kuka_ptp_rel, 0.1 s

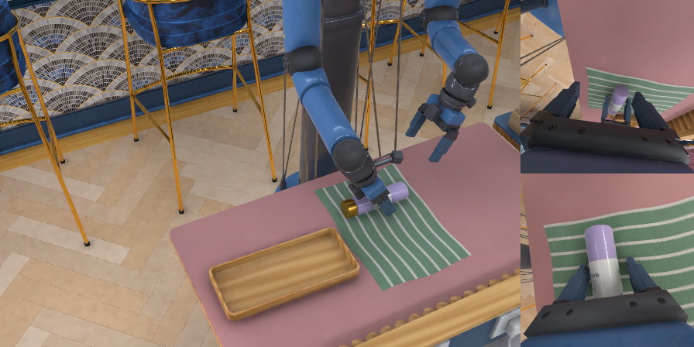R joints 5 3 86 29 -92 83, 446 -136 20, -2 49 -87, 100 3 0, 67. L joints -21 -5 111 23 -95 -63, 385 6 106, 2 -42 -91, 100 3 0, 94. Torso joints 816. Base. Camera 1365 -815 1201, -67 26 -70, 37 93 -1

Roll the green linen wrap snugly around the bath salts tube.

R: PTP_REL {A1 0.06, A2 -0.21, A3 2.04, A4 -0.99, A5 -1.54, A6 0.80}
L: PTP_REL {A1 -1.51, A2 0.15, A3 -0.26, A4 -1.43, A5 0.07, A6 1.20}
